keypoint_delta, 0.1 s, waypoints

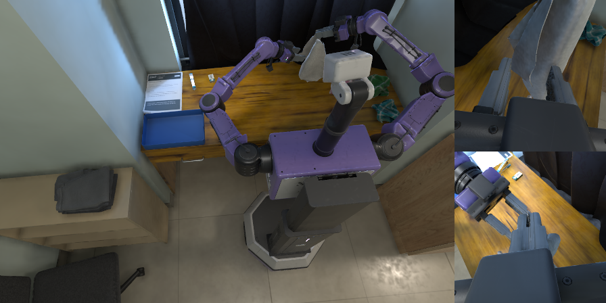R 363 768 975, -78 50 38, 43 0 90, 2. L 298 876 972, 84 46 30, 33 0 -94, 44. Base. Camera 1179, -4 88 47, 100 4 0

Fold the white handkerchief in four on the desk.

R500500499498500498502501506 L499501500501499498502500498 B500500500
